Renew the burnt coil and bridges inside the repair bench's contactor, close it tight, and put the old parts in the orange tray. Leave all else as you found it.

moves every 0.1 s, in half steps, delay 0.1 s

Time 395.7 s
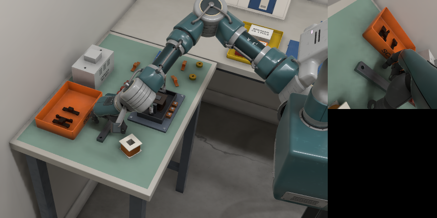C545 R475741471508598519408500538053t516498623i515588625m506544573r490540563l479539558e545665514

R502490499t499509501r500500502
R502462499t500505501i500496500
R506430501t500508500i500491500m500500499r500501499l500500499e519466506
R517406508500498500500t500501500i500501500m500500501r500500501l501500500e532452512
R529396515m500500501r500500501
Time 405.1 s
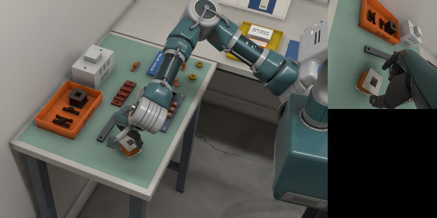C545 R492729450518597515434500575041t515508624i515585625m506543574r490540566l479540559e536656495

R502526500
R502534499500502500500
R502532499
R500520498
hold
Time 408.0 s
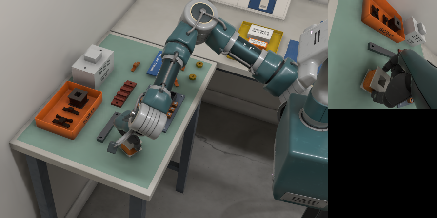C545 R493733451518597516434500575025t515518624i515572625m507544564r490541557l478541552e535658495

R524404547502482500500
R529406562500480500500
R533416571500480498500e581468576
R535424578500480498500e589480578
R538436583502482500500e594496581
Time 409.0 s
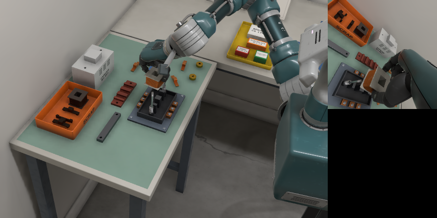C545 R509702489511597520413500549025t515518624i515572625m507544563r490542556l478542551e577652532

R512588521500484498500
R506574508500488500500
R504550501
R502522499
R501504496500500500500
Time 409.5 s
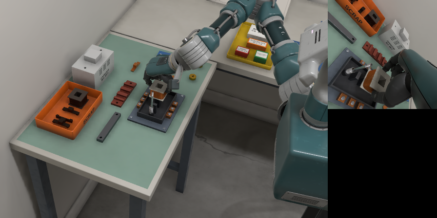C545 R512721495509597522407500538025t515518624i515572625m507544563r490542556l478542551e584664539

hold
hold
R500502502502498500500
R499504504e506498501
R500506502
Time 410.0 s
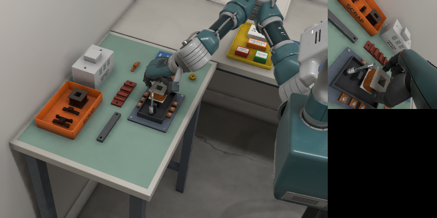C545 R511722495509597523407500537025t515518624i515572625m507544563r490542556l478542551e584665539

R500504498
R500508498502500500500
R500510498
hold
hold
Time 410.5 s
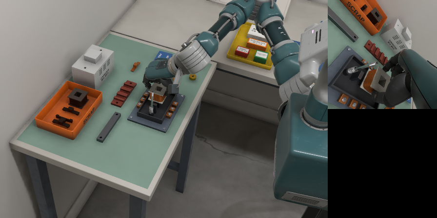C545 R511724496509597524407499537025t515517624i515571625m507544563r490542556l478542551e583665539

hold
hold
R500518498
R500536498
R500540498
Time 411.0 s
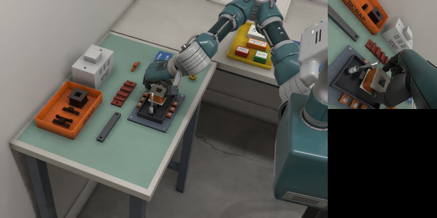C545 R511726496509597524407500537026t515517624i515571625m507544563r490542556l478542551e583666539

R500532498502500500500
R502518499
hold
hold
R500502498
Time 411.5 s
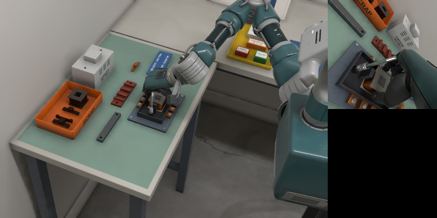C545 R511733496509597524407499537026t515517624i515571625m507544563r490542556l478542551e581668539

R500504498
R500506500
hold
R500498498
hold
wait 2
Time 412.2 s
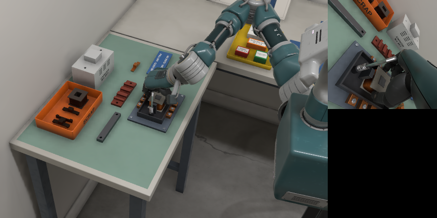C545 R511733496509597524407500537026t515517624i515571625m507544563r490542556l478542551e581668539

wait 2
R502500500t501514498i502487497r500501500
Rt500503500i500497500r500501500
Rt500499500i500501500r500499500
Rt500499500i500501500r500499500
Rt500499500i500502500
Rt500498500i500502500
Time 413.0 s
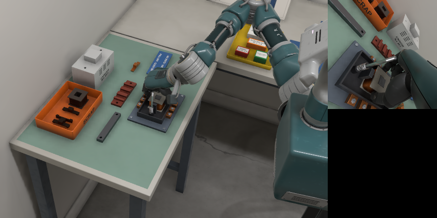C545 R511733496509597524407499537029t516515625i515573626m507544563r490542556l478542551e581668539

Rt500494500i500508500m500499503r500499502l500499501
Rt499492500i500510500m500500506r500498503l500498504
Rt499496500m500500506r500499506l500499503
Rt500500499m500500506r500500504l501498503
Rm500500505r500500503l501498503
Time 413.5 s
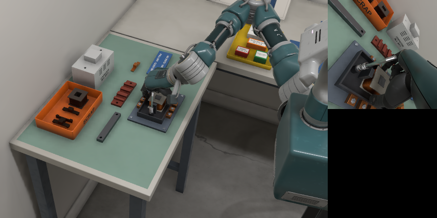C545 R511733496509597524407499537039t515509625i515583626m507544568r490540560l478540554e581668539

Rt500501500r500500502
R501492496m500500502r500500502l500500502
R501470496r500500502
R499444496r500500502l500500501
R493418494l500500501
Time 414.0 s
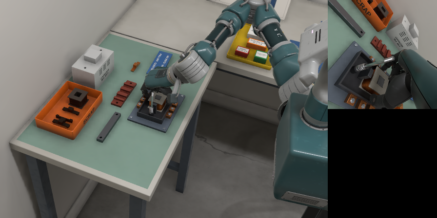C545 R511731496509597524407499537039t515510624i515584626m507544574r491540564l479538558e582668539

R483406486498500500500e498462489
R464412471l500501501e473452475
R446430457498500501500e451454464
R428462447e430466455
R419494442498500501500e419478449
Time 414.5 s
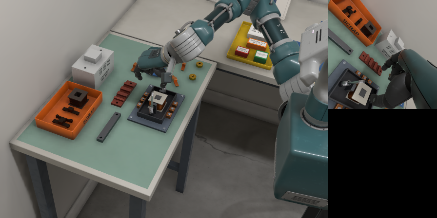C545 R504710491509597523407500537039t515510625i515584626m507544574r491540566l478539559e577657534

R417524442
R425542444498502501500
R432560449
R440572457498500501500
R454580467e449536470
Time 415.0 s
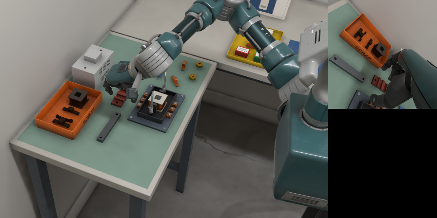C545 R483717476509597521407500538039t515510625i515584626m507544574r491540566l478539559e555656520

R470578477497500503500e462534477
R485564486
R496544493
R500520498
R500504498
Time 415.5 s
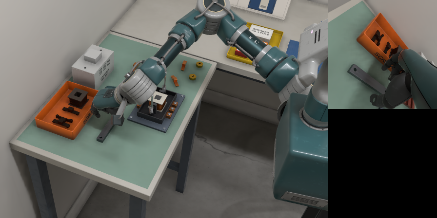C545 R475734471508598519407500538039t515510625i515584626m507544574r491540566l478539559e546664515

hold
hold
R502512499t500503500i500497500
R502524499t500509500i500492500
R502526499t500511500i500489500
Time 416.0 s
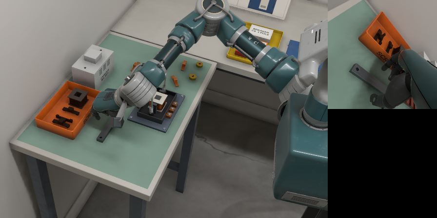C545 R475737471507598519407500537036t515511625i515582626m507544574r491540566l478539559e546665515

R501520496t500502500i500498500
R501512496t500508499i501492499m500500499r500500499l501500499
Rt500502500i500496500m500500501r500500501l501500500
Rt501504500
Rt501505499i500495499m499500500r499500500
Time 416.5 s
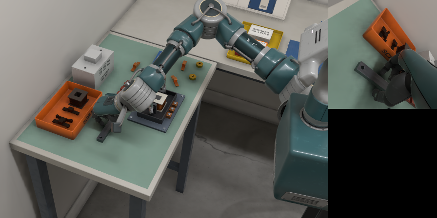C545 R475740471508598519407500537022t514521624i515571626m507543574r491540566l479539559e545668515

Rt501502500i500497500r499500500
R502498500t501504500i500495500
R502496500m500500501
Rt500504500i500495500
Rt500504500i500495500
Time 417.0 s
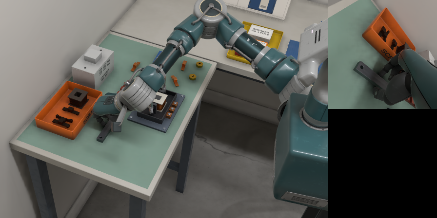C545 R475740471508598519407500537015t515525624i515566626m506543574r490540566l479539559e545668515

Rt500504500i500495500
Rt500504500i501494500
Rt500504500i501494500
Rt500501500i500497499
Rt500506498i501493497m500500499r500501499l500500499
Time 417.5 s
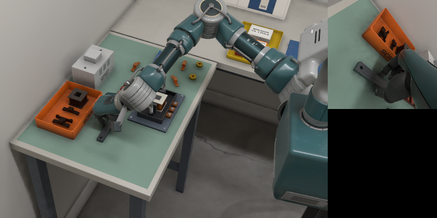C545 R475740471507598519407500537009t515528625i516560626m506543575r490540566l479539559e545668515

Rt501511496i502488495m500500497r500500497l500500497
R500496498t501515496i502486495
R502490499m500500497r500500497l501500497
R506468501m500500497r500500497l501501498
R515444506m500500497l501501498e520470511
R531422517m500500497r500500497l500500498e538460523
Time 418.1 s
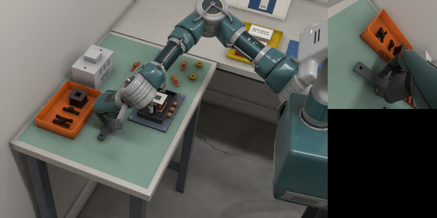C545 R475736472507598519407500538007t515530624i516560625m506544570r490540561l479540555e546667516

R547416527e553464537
R559418536m500500497r500501497l500500498e564468543
R567426540e570474545
R570432543m500500497r500501498l500501498e576482546
R574438546e580490545
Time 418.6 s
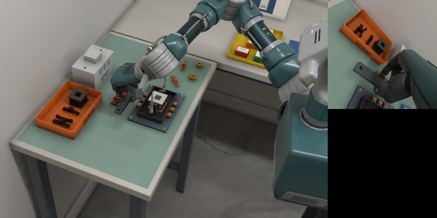C545 R489716481507598519407499537007t515530624i516560625m506544566r490541558l479540553e560657525

R575444548m500500497r500501499l500501499e584498544
R576452546
R568468542
R558486534m500501499r500501499l500501499
R536508521
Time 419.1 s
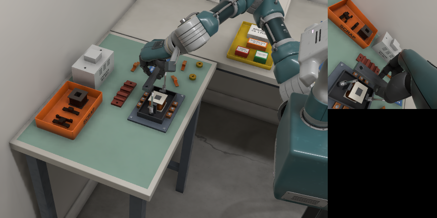C545 R508705493507598519407499537007t515530624i516560625m506544563r490542557l478541551e582658536

R517520508
R504516501
hold
R503498497
hold
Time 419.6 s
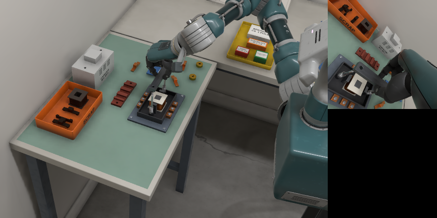C545 R511708495507598519407500537007t515530624i516560625m506545562r490542556l478542550e587661539

R500500498
R500502500496498499500
R500506500494498499500
R500508500496498499500
R500510498
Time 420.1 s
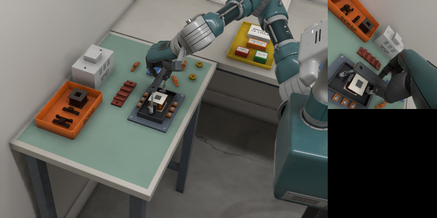C545 R511709496508598517407501537007t515530624i516560625m506545562r490542556l478542550e588662539

R501510496
R503510497
R503506497
hold
hold
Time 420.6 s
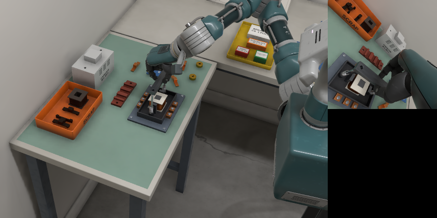C545 R511712495508598517407501536007t515530624i516560625m506545562r490542556l478542550e588664540

hold
R500518498
R500538498e500510502
R501550496e498510501
R501548496
R503542497
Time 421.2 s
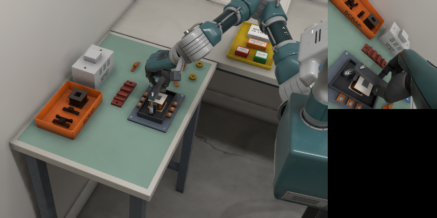C545 R511719495508598517407502536007t515530624i516560625m506545562r490542556l478542550e587665540

R502532499
R502516499
hold
R501498496
R501498496502500499500
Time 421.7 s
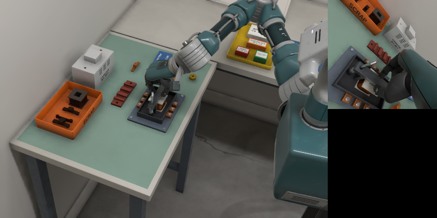C545 R512726495508598517407501536007t515530624i516560625m506545562r490542556l478542550e587668540

hold
R500498498500500500500
hold
hold
hold
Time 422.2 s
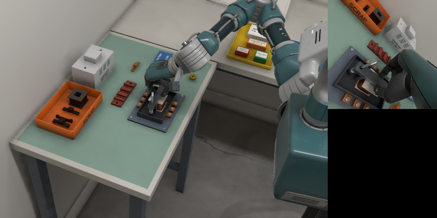C545 R511726495508598517407502536007t515530624i516560625m506545562r490542556l478542550e586668540

Rt501508498i501492498
Rt500501500i500499500
Rt500499500i500501500
Rt500499500i500501500
Rt500498500i500502500
Rt500498500i500502500
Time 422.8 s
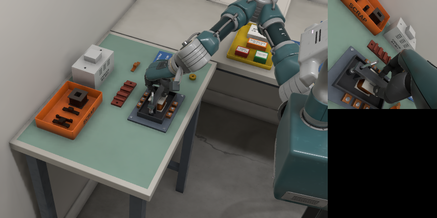C545 R511726495508598517407502536011t515528625i515562626m506545562r490542556l478542550e586668540

Rt500493500i500509500m500499503r500499502l501499502
Rt500488500i500514500m500499504r500499503l500499503
Rt500489500i500514500m500499508r500498507l501498506
Rm500499507l500499503
Rt500498500m500500506l501498503
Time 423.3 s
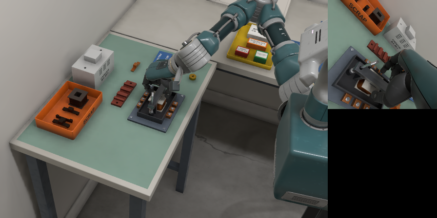C545 R511726495508598517407502536029t515516625i515577626m506544569r490540561l478540555e586668540

Rm500500504r500500502l501499503
Rr500500502l501499503
Rr500500502l500500502
Rr500500502
Rl500500501
R500492498
R498476500
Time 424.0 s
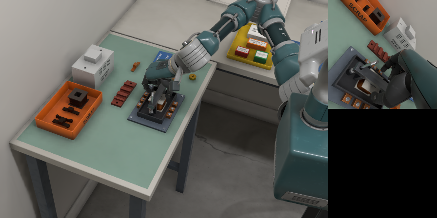C545 R511726495508598517407502536031t515515625i515579626m506543574r490540566l479539559e586668540

R483466504
R453472518502500500500
R426490528
R412512535502502500500e457496484
R412530535e453500483
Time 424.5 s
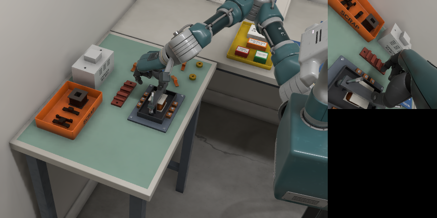C545 R502721499509598517407502536031t515515625i515579626m506543574r490540566l479539559e582666539

R419546531503502503500e451510482
R437552524
R462550514
R482536506
R496518501
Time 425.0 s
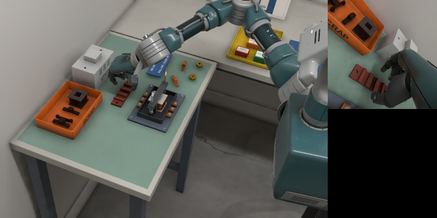C545 R484732507509598519407501537031t515515625i515579626m506543574r490540566l479539559e571668535

hold
hold
R502514499
R502526499
R502530499
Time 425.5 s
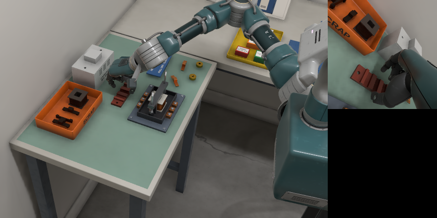C545 R483735507508598519407500537031t515515625i515579626m506543574r490540566l479539559e570669535

R501524496
R501514496
hold
hold
Rt500506500i499494500
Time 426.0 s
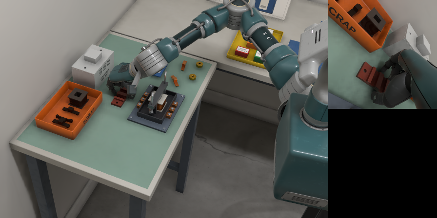C545 R483740507508598519407500537031t515515625i515579626m506543574r490540566l479539559e569672535

R500498498t500511500i499488500
Rt500512500i500487500
Rt500512500i500490500
Rt501503499i501494499
Rt501509497i502487496m500500498r500501498l500501498
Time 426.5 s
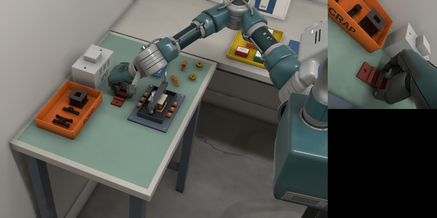C545 R483740507508598519407500537019t514523625i514570627m506543574r490540566l479539559e569672535

Rt502516495i503480494m500500497r500500497l501500497
Rt502520495i503481494m500500497l501500497
Rt502521495i503481495m500500497r500500497l501500497
Ri503481494m500500497r500500497
R500494498m500500497r500500497l500500498
